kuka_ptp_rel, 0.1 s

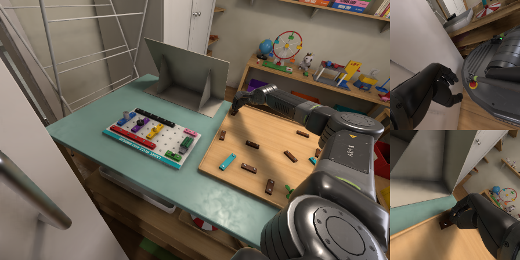R joints 100 92 -102 69 81 -30 18, 462 -757 792, 18 -12 -98, 82 -53 21, 0, tips 17 45 124, 24 55 126, 6 49 124, -10 41 61, -21 40 55. L joints -55 23 2 96 128 -27 -127, 23 255 439, 5 -16 -99, -84 53 -13, 31, tips 15 -23 124, 21 -70 126, 4 -70 125, -12 -71 122, -28 -73 109. Torso joints 159. Base. Head -45 34. Camera 152 -64 1244, 46 -59 -66, -69 -71 14

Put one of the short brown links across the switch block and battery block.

R: PTP_REL {A1 -0.16, A2 0.92, A3 0.24, A4 2.09, A5 -2.14, A6 -0.30, A7 2.26}
L: GRIP(31.0)
